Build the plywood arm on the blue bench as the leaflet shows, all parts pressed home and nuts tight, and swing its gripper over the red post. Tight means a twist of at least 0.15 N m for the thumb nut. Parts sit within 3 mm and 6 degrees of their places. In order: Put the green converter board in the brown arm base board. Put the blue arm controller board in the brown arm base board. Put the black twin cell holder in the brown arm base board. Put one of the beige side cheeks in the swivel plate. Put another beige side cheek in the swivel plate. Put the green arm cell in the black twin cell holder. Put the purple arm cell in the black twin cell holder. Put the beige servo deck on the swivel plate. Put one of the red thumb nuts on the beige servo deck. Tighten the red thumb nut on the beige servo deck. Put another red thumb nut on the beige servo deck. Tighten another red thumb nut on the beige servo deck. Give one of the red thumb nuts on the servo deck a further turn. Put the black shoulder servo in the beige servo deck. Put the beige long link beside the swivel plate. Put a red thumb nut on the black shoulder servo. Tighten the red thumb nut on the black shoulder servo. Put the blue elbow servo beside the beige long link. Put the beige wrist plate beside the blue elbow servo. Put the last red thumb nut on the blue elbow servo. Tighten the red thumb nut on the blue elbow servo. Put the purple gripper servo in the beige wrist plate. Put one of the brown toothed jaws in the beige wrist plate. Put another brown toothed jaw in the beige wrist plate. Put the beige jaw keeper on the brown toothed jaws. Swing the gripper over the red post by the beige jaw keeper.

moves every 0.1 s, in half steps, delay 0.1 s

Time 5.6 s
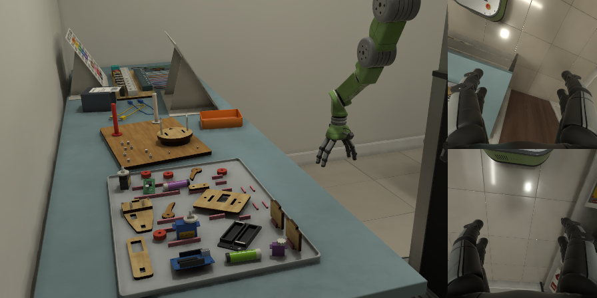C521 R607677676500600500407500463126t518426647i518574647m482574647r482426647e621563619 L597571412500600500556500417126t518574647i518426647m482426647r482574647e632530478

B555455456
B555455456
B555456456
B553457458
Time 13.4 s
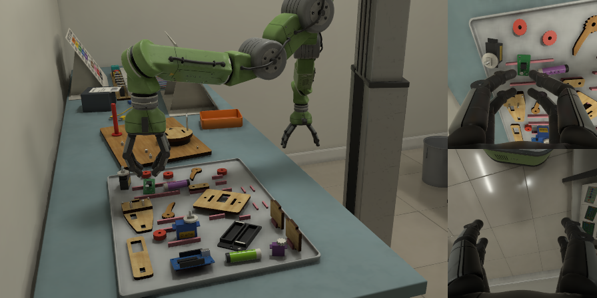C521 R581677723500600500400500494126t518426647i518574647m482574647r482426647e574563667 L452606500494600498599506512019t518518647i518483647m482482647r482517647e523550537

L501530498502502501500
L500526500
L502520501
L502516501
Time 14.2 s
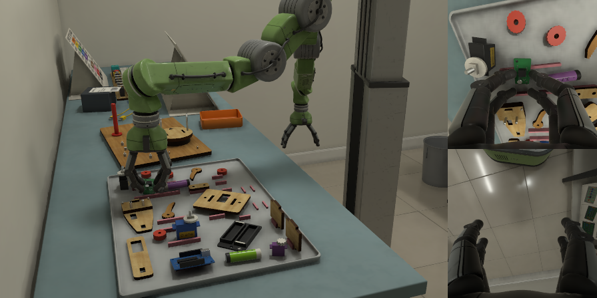C521 R580677723500600500400500494126t518426647i518574647m482574647r482426647e574563667 L452616500495600500599505511019t518518647i518483647m482482647r482517647e523551537

hold
Lt500495500i500505500m500505500r500495500
hold
Lt500495500i500505500m500505500r500495500
Lt500495500i500501500m500505500r500494500
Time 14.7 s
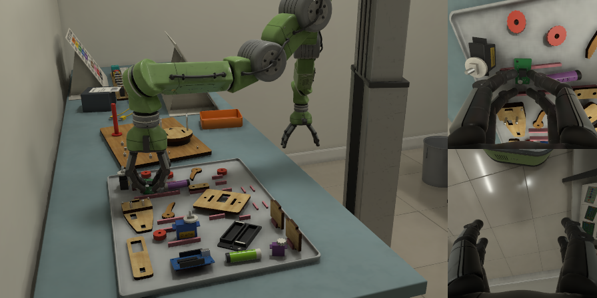C521 R580677723500600500400500494126t518426647i518574647m482574647r482426647e574563667 L452616500494600500599506511013t518514647i518485647m482486647r482514647e523551537

Lt500499500m500505500r500495500
Lm500505500r500494500
Lt500501499m500505500r500494500
Lm500505500
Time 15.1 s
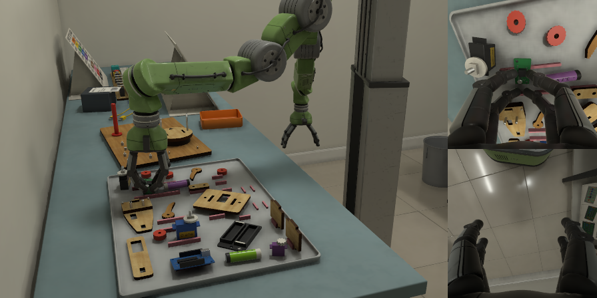C521 R581677723500600500400500494126t518426647i518574647m482574647r482426647e574563667 L452616500494600500599506511012t518513647i518484647m482491647r482508647e523551537

Lt500493498i500509497m500506497r500493497
Lt500488496i500517493m500513493r500487492
Lt500484494i500522490m500518489r500481489
Lr500483490
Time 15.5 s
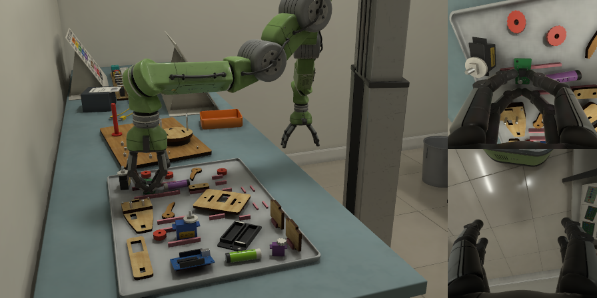C521 R581677723500600500400500494126t518426647i518574647m482574647r482426647e574563667 L452616500494600500599506511011t518512647i518485647m482494646r482505646e523551537

Lm500517491
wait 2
L502496501
L502492501
L502484501
L502478501
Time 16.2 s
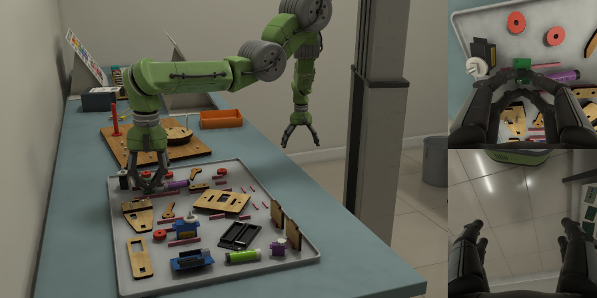C521 R580677723500600500400500494126t518426647i518574647m482574647r482426647e574563667 L452615500494600500599506511011t518512647i518484647m482494645r482505646e523551537

L503458499
L503438499
L502428501
L500432500
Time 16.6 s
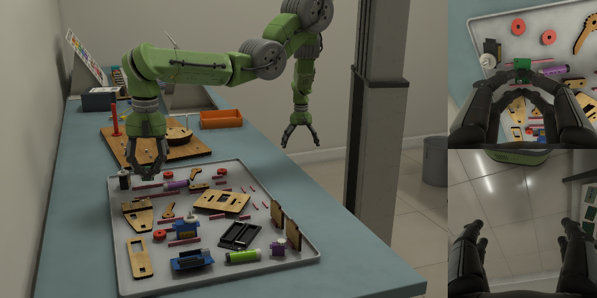C521 R580677723500600500400500494126t518426647i518574647m482574647r482426647e574563667 L452605500494600500599506511011t518512647i518484647m482494645r482505646e523550537

L500458500
L500482500
hold
hold
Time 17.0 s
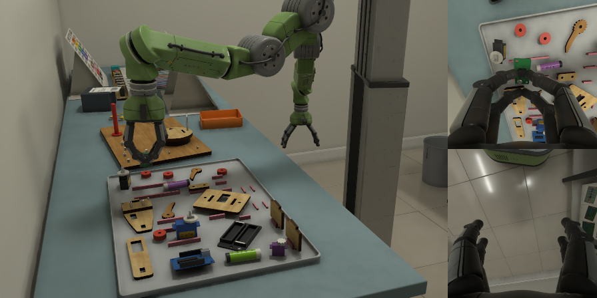C521 R580677723500600500400500494126t518426647i518574647m482574647r482426647e574563667 L452598500494600500599506511011t518512647i518484647m482494645r482505646e522548536

hold
L495482520
L489468539500504500500
L486472542500524500500
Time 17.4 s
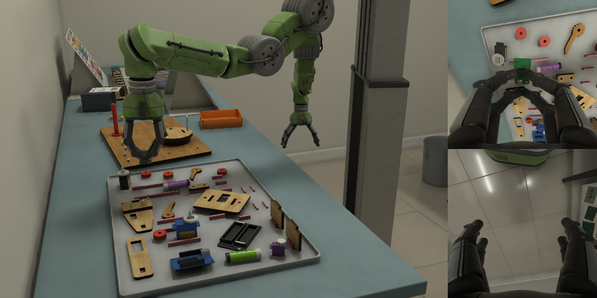C521 R580677723500600500400500494126t518426647i518574647m482574647r482426647e574563667 L451596502494600500599506511011t518512647i518484647m482494645r482505646e522547537

L488488536502544501500
L490498533502558501500
L490500533501564503500
L486498542503564503500
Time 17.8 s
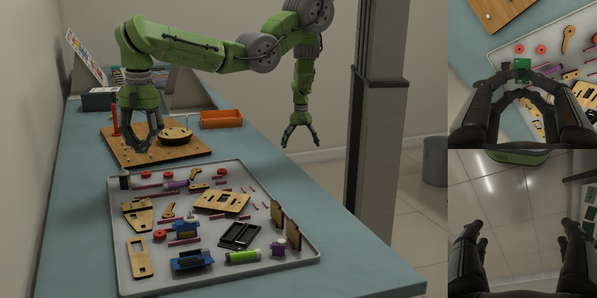C521 R580677723500600500400500494126t518426647i518574647m482574647r482426647e574563667 L448593510494600502597506478011t518512647i518484647m482494645r482505646e520546539

L481498551503564503500
L478498558502564505500
L480498559502564505500
L480498559502564505500
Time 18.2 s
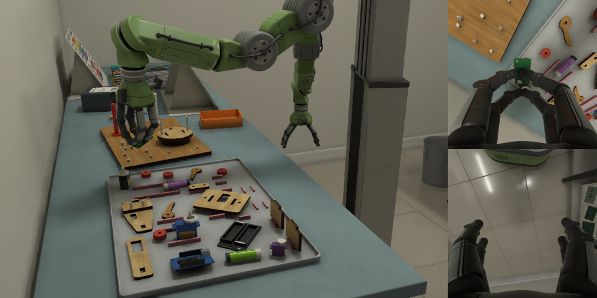C521 R580677723500600500400500494126t518426647i518574647m482574647r482426647e574563667 L443593521493600507576509436011t518512647i518484647m482494645r482505646e519545542

L478498558501564507500
L480500559501562507500
L481498557501562507500
L480498559501564507500
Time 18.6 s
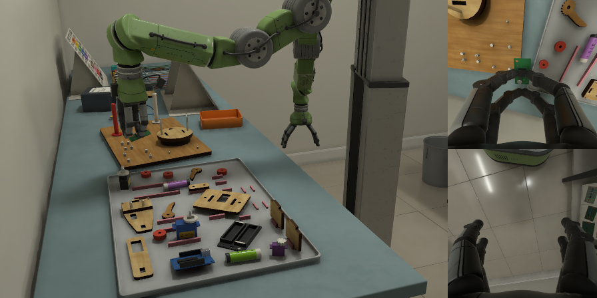C521 R580677723500600500400500494126t518426647i518574647m482574647r482426647e574563667 L438593534493599510538512408011t518512647i518484647m482494645r482505646e517544546

L478498558502564510500
L479498556502564510500e485486518
Re500498504 L481498557502564510500e485482518
L481498557501562512500
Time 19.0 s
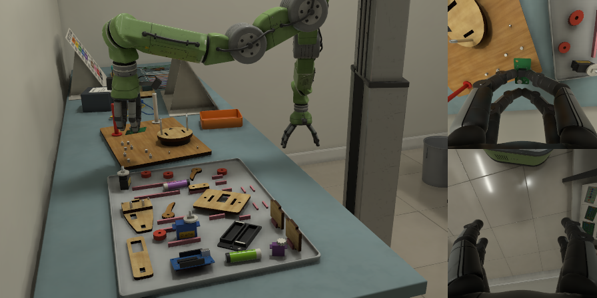C521 R580677723500600500400500494126t518426647i518574647m482574647r482426647e574562667 L433593546493599514491514401011t518512647i518484647m482494645r482505646e513542550

L479498556501562512500
L478498558501562513500
L479498556501562513500
L484498550501562513500
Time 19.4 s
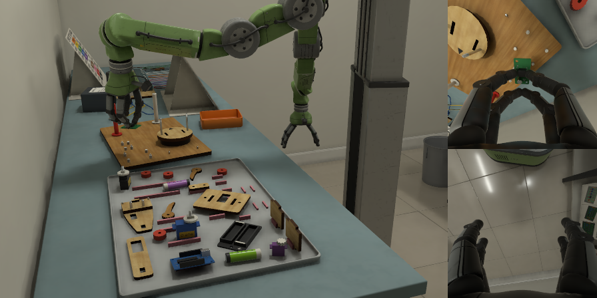C521 R580677723500600500400500494126t518426647i518574647m482574647r482426647e574562668 L428593559493598518447511416011t518512647i518484647m482494645r482505646e510539554

L486498540502564514500
L490500531502564514500
L492502527502558514500
L488512536501538512500
